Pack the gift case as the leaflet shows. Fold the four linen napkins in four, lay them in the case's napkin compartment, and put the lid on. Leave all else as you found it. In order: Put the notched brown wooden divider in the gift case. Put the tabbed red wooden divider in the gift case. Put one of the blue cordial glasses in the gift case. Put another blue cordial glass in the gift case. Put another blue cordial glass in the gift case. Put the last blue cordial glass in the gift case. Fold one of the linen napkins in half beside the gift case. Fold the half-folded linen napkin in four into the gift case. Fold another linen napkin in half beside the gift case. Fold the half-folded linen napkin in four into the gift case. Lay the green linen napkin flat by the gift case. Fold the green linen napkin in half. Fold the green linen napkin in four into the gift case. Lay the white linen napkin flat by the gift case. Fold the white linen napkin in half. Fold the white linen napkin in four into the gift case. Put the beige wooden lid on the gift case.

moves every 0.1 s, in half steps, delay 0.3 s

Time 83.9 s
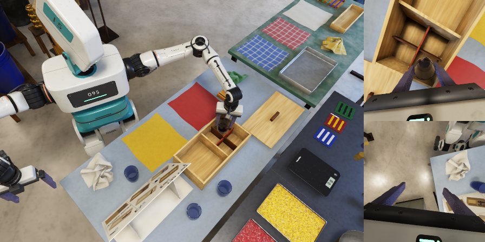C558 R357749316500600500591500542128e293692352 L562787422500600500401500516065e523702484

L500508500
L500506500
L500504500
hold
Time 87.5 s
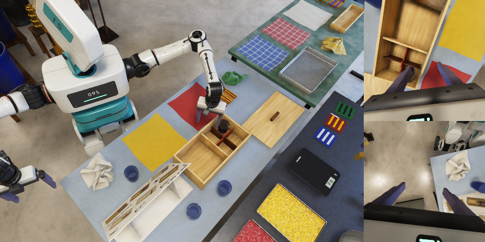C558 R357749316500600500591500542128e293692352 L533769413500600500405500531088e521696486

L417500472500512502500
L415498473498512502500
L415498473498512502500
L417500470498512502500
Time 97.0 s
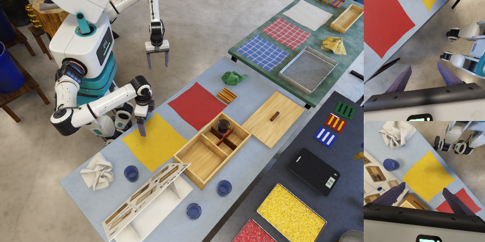C558 R462749402500600500512500599128e398692365 L467769516500600499403500477088e452688589

B510500500
B524500499
B538500500
B548500500
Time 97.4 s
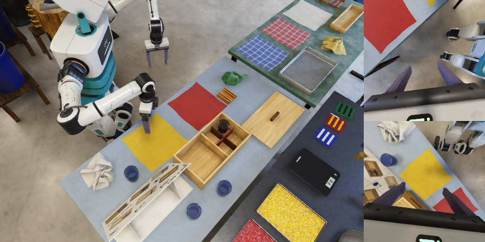C558 R465748404500600500510500599128e402693366 L468768518500600499403500475088e452688591

B556500500
B560500500
B561500500
B558500500
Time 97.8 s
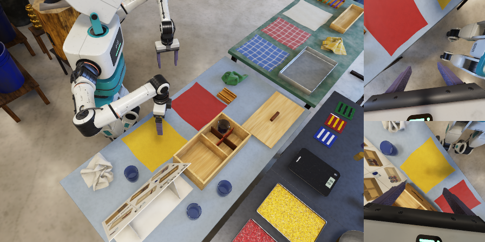C558 R485749402500600500510500599128e421693364 L488769516500600499403500475088e472688589

B552500500
B543500500
B532500500
R496498500 B518500500
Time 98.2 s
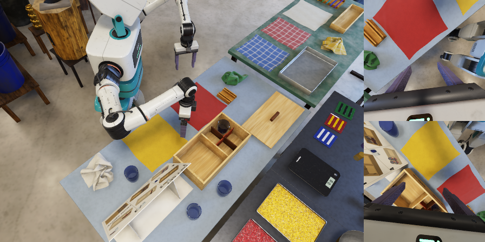C558 R511749399500600500510500599128e447693361 L514769514500600499403499475088e497688586

hold
hold
hold
hold
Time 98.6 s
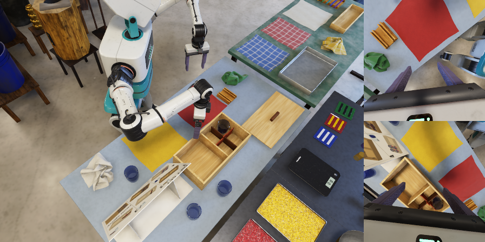C558 R520749398500600500510500599128e456693360 L523769513499600499403499475088e507688585

hold
hold
hold
hold
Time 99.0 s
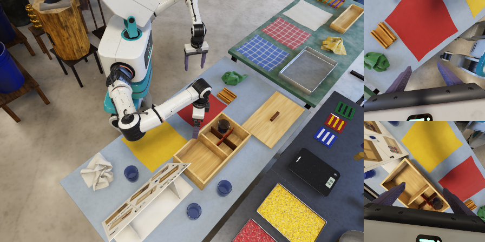C558 R519749398500600500510500599128e455693360 L522769513500600499403500475088e506688585

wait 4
R494502499500506500460
R485504495500514500500
R477506490500522500500
R471506489500526500500
R467508489500530500500
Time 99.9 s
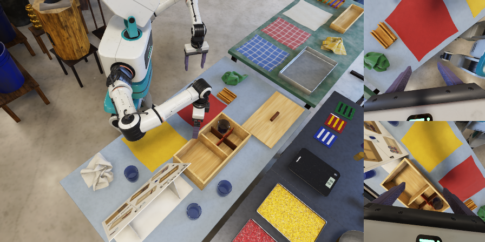C558 R518749398500600500513500599128e454693360 L523769513500600499403500475088e506688585

R465508488500534500500
R463510488500534500500
R463510488500534502500
R463508488500534502500
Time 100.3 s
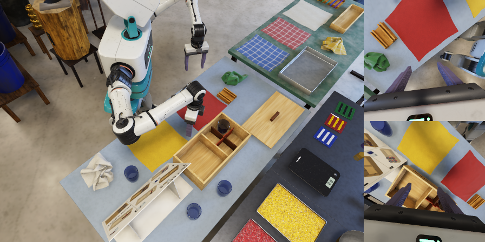C558 R512751396501600500534500594088e447697357 L522769513500600499403500475088e506688585

R463508488500534500500
R462510486500534500500
R462510486500536502500
R463508488500536502500
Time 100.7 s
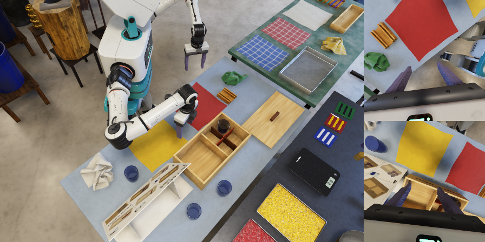C558 R504752393500600500557500582088e440702355 L523769513500600499403500475088e506688585

R465508488500534500500
R465508488500534500500
R463510488500534500500
R463510488500534502500
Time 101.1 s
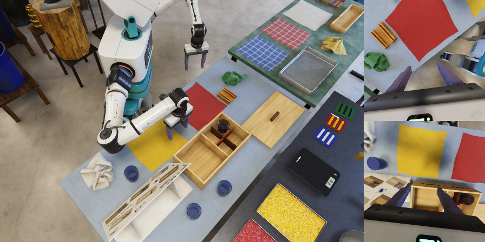C558 R496754390500600500577500564088e432708353 L523769513500600499403500475088e506688585

R462508486500534502500
R462508486500534500500
R463510488500534500500
R463510488500534502500e471538507
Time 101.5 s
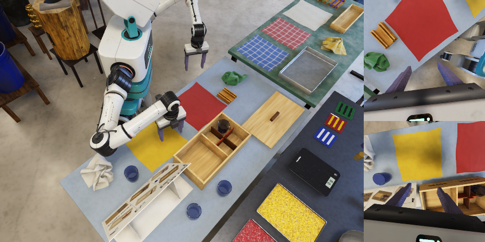C558 R488756387500600500591500542088e424714353 L522769513500600499403500475088e506688585

R463510488500534502500e471534509
R464510486500534500500e459528510
R460510482500534500500e457520514
R459510476500534502500e453520515
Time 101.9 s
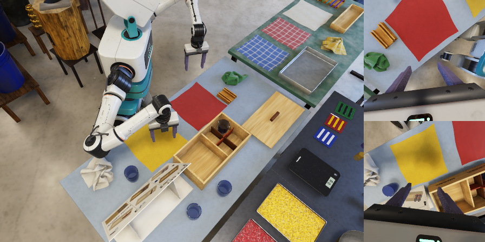C558 R479758384500600500599500517088e416722355 L522769513500600499403500475088e506688585

R461510472500534502500e450514517
R460512468498534500500e446508522
R458514466498534500500e436500525
R456514462500536500500e437492529
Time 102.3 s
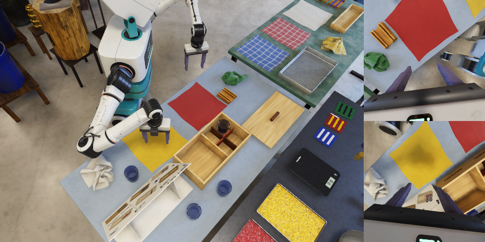C558 R471761380500600501600500490088e405726358 L522769513500600499403500475088e506688585

R458514460500536500500e437486533
R458514460500534500500e439478534
R458514460500534500500e445472534
R458514460500534502500e445466534
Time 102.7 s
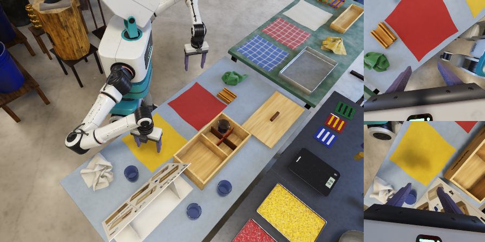C558 R462764372500600500593500464088e391725365 L522769513500600499403500475088e506688585

R458512460498534500500e453462535
R457514458498534500500e454454537
R458514460500534500500e461454534 Le500498498
R460518462500534500500e467472532
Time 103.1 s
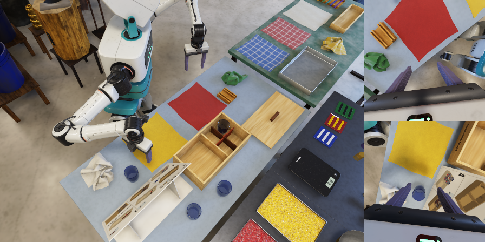C558 R452767363500600501581501441088e379718372 L523768513500600499403500475088e506688585

R464528467498532500500
R478542478498526500500
R491552491500518500500
R498548498500512500500
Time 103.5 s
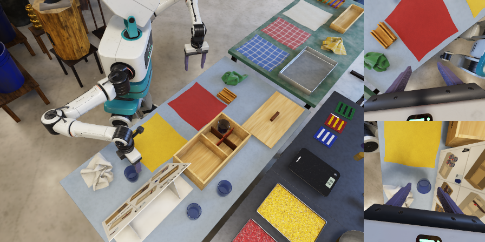C558 R443771354500600500563500422088e372712379 L522769513500600499403500475088e506688585

R500536500500508500500
R500520500
hold
hold
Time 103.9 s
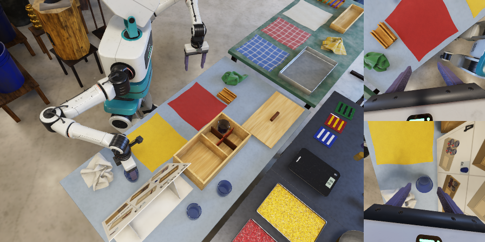C558 R441781352500600500552500415088e371712380 L522769513500600499403500475088e506688585

hold
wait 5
R500512502e498508500
R500526502e500508498
R500532500e500506498
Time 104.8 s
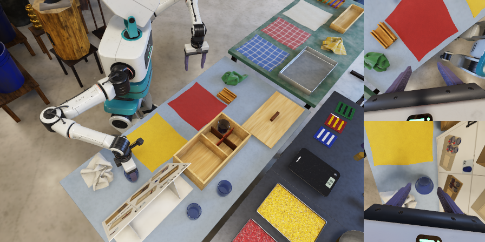C558 R441782352500600500552500414088e371712380 L522769513500600499403500475088e506688585

R500532500498502500500e500504498
R500530502e500506500 Le502502500
R500528502
R500518500
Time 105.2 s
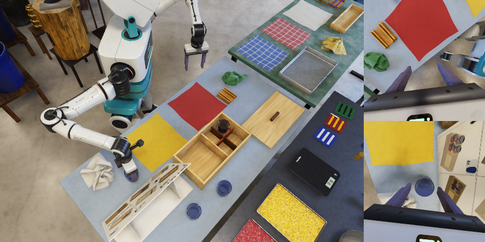C558 R441788353500600500551500414088e371714380 L522769513500600499403500475088e506688585

hold
hold
hold
hold
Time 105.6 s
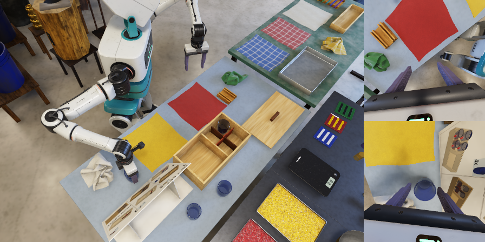C558 R441793353500600500551500414088e372714379 L523769513500600499403500475088e506688585

R500500500500500500495
hold
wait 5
R500500500500500500495
hold
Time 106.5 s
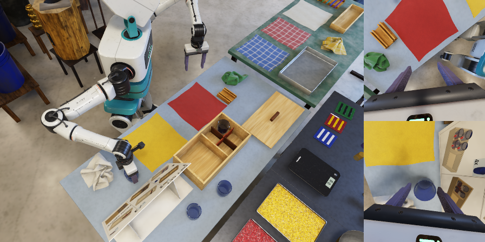C558 R441792353500600500551500414083e372714379 L522769513500600499403500475088e506688585

R500500500500500500495
hold
R500500500500500500495
hold
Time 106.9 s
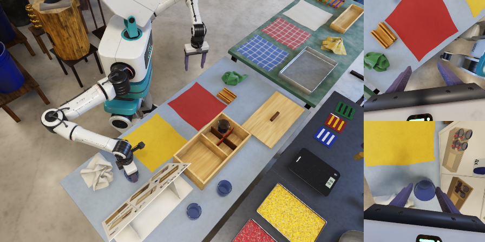C558 R441792353500600500551500414073e372714379 L522769513500600499403500475088e506688585

R498500500500500500495
hold
R500500500500500500495
hold
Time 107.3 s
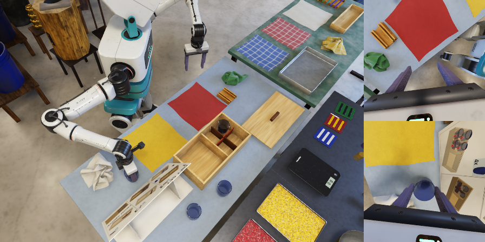C558 R441792353500600499551500414065e372714379 L522769513500600499403500475088e506688585

hold
hold
hold
R500484500
R500464500
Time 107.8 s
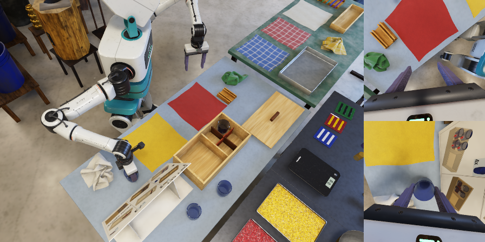C558 R441792353500600500551500414065e372714379 L522769513500600499403500475088e506688585

R500446502e496494502
R500434500e496496502
R500424500e500494500 Le500498498
R502420502502498500500e504490496 Le500500498
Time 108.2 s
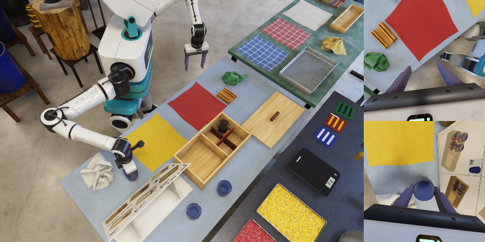C558 R441786353500600499551500414065e371713380 L522769513500600499403500475088e506688585

R509424507e511490489
R517434512
R529450523500502500500
R538464532500504500500e524476477
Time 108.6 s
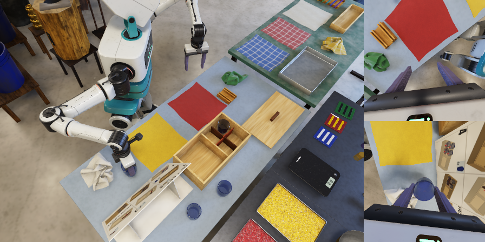C558 R442769353500600500552500414065e372712379 L522769513500600499403500475088e506688585

R550478541500504500500e533464472
R559490548502504500500e539476466
R566496552502504500500e550494457
R568498553500506498500
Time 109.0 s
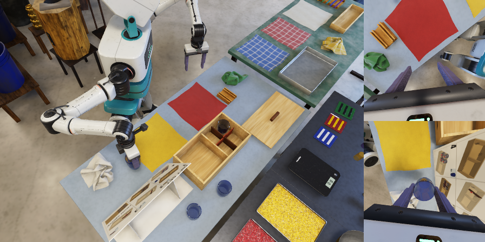C558 R450760360500600500550500413065e377706374 L522769513500600499403500475088e506688585

R568500555500506498500
R566500555
R566498555502504500500
R566498553500506500500
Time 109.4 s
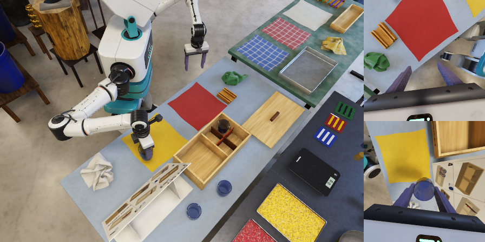C558 R464760372500600500546500411065e391705364 L523769513500600499403500475088e506688585

R568498553500506500500
R570498551502504498500
R571498547502506498500
R573500543500506500500
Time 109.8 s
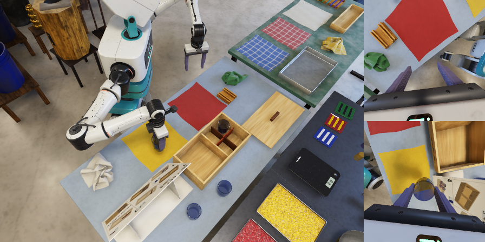C558 R479760384500600500543500410065e411708356 L522769513500600499403500475088e506688585

R576500536500506500500
R580498530500508498500e599520506
R581498524500510498500e592512513
R583498522500510498500e588510519
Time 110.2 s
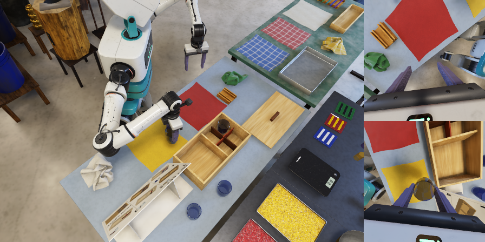C558 R495760393500600500539501408065e435714353 L523769513500600499403500475088e506688585

R585498521500510498500e585510523
R584498519500510498500e577508526
R582498520500508500500e576496530
R583500522500508500500e565482529
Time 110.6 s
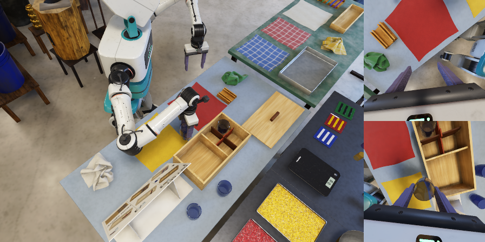C558 R513760398500600500532500405065e455716357 L522769513500600499403500475088e506688585

R585498521500510498500e564482534
R583498522500510496500e562482536
R580504520500508498500e554480539 Le500500500
R572508517500508498500e548484537
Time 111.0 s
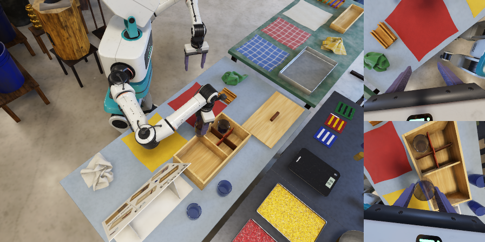C558 R531760403499600500525501403065e471714365 L523769513500600499403500475088e506688585

R549524511500506498500
R525540505
R508542501
R500532500
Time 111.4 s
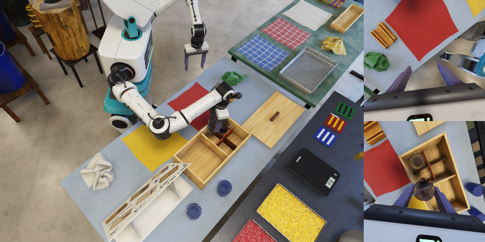C558 R546763407499600500519500402065e481712373 L523769513500600499403500475088e506688585

R498516500
hold
hold
hold
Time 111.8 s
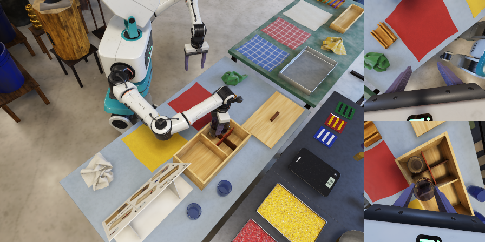C558 R547770407500600500519500402065e481715373 L523769513500600499403500475088e506688585

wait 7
R502502500
R502504498
R502506498
R500508498
R500510500
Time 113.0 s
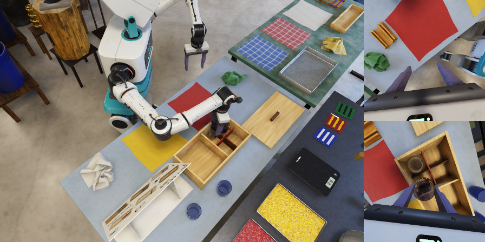C558 R547770407500600500519500402065e481715373 L522769513500600499403500475088e506688585

R500510500
R500510500
R500510500
R500510500
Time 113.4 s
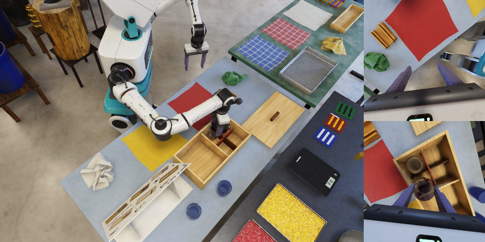C558 R547772407500600500519500402065e481716373 L522769513500600499403500475088e506688585

R500510500
R500510500
R500510500
R500510500
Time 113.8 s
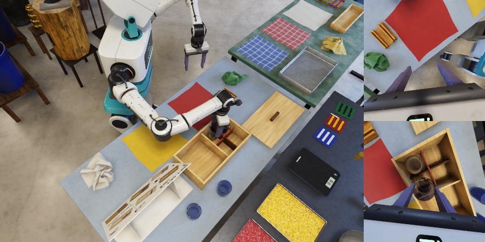C558 R547775407500600500519500402065e481717372 L523769513500600499403500475088e506688585

R500510500
R500510500
R500510500
R500510500
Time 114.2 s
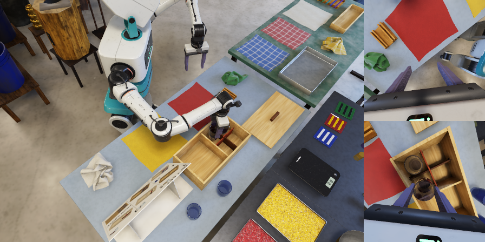C558 R548777407500600500519500402065e481718372 L523769513500600499403500475088e506688585

R500510500
R500508500
R500508500
R500510500
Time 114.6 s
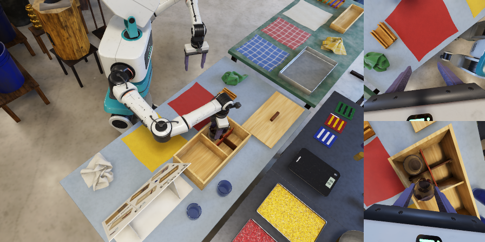C558 R548780407500600500519500402065e481719372 L523769513500600499403500475088e506688585

R500512500
R500510500
R500510500
R500510500
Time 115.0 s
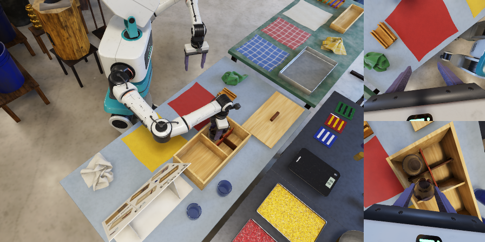C558 R548782406500600500519500402065e481720372 L523769513500600499403500475088e506688585

R500510500
R500508500
R500508500
R500510500
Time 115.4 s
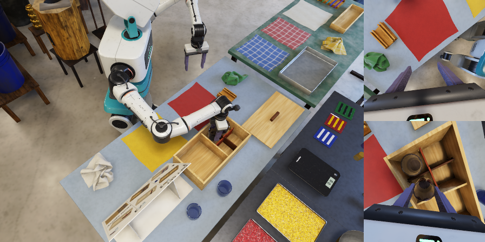C558 R548785406500600500519500402065e481721372 L523769513500600499403500475088e506688585

R500510500
R500510502
R500510502
R500510500
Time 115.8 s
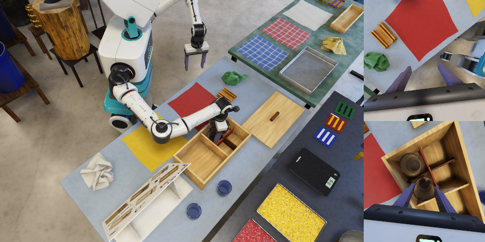C558 R548787406500600500519500402065e480722372 L523769513500600499403500475088e506688585

R500508500
R498508500
R498506500
R500504500
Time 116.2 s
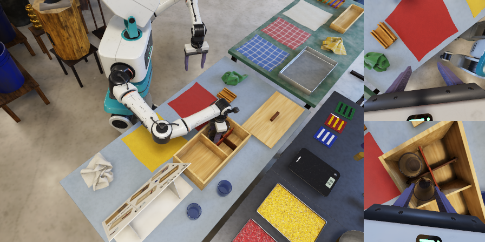C558 R548790407500600500519500402065e480723373 L523769513500600499403500475088e506688585

hold
hold
R500500500
hold
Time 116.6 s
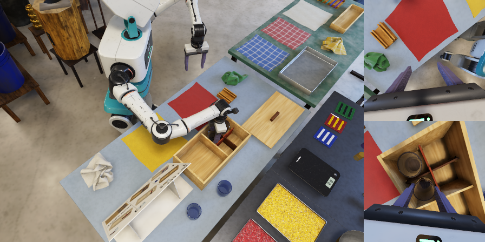C558 R548790407500600500519500402065e480723373 L522769513500600499403500475088e506688585

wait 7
R500500500500500500510
R500500500500500500509
hold
hold
hold
hold
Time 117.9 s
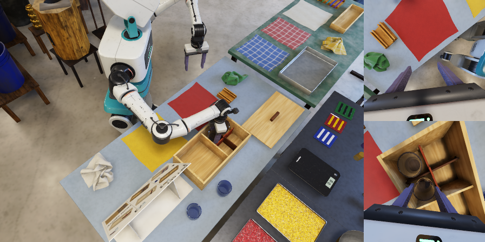C558 R548790407500600500519500402075e480723373 L522769513500600499403500475088e506688585

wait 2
R500486500
R498472500
R498466500
R500466500
R502466500
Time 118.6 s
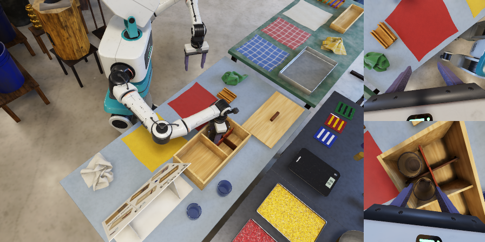C558 R548788407500600500519500402074e480722372 L523769513500600499403500475088e506688585

R500468500
R500478500
hold
hold
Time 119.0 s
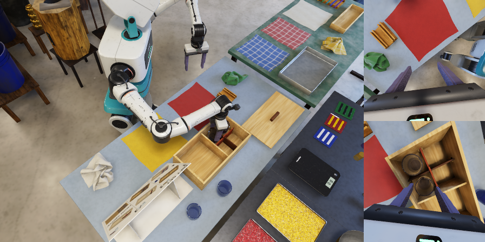C558 R548781407500600500519500402074e481719372 L522769513500600499403500475088e506688585

hold
R501468492500504500514
R504440479500508500500
R508446459498516498500
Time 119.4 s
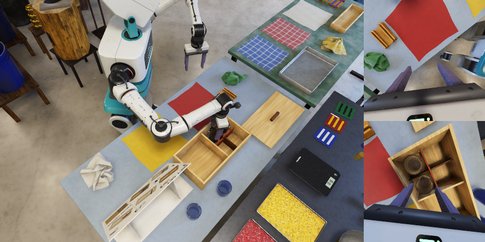C558 R547779407500600500519500402074e481719372 L522769513500600499403500475088e506688585

R508474439498524496500
R508492423497528492500
R509498417497528492500
R509500415497528492500
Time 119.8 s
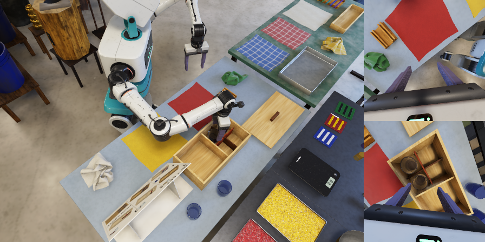C558 R549769398502600499508499400088e479715371 L522769513500600499403500475088e506688585

R509500415497528492500
R509500415497528492500
R509500415497528492500
R509500415497528492500
